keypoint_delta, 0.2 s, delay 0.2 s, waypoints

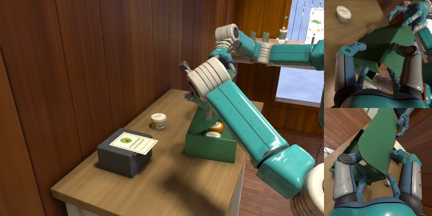R 165 306 854, -32 55 -77, -91 5 41, 71, tips 0 -43 123, 44 0 123, 0 42 123, -43 0 123. L 124 303 701, 16 55 82, 5 -83 55, 72, tips 0 43 123, 42 0 123, 0 -43 123, -42 0 123. Base. Camera 486, -1 42 91, 100 2 0

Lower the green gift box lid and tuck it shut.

R534522493491514507480472498t500500500i498500500m500500500r501500500 L533522491507497497468489513t500500500i500500499m500500500r499500500 B499500500
